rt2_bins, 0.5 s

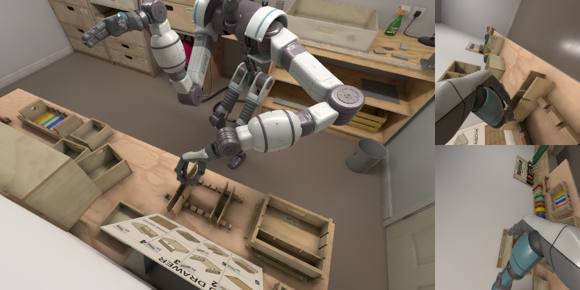R 731 -37 538, 72 69 8, 67 -67 -32, 119, tips 21 -14 152, 30 130 154, 6 130 155. L 753 380 93, 55 19 -81, -33 94 0, 13, tips 21 -41 153, 29 -75 154, 6 -75 154. Base. Camera 982 757 849, -46 -44 -77, -71 70 3

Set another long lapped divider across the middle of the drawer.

0 128 128 128 128 128 128 0 128 128 128 128 128 128 128 128 128 128 131 101 128 128 128 226 128 128 128 128 128 128 128 128 128 128 128 128
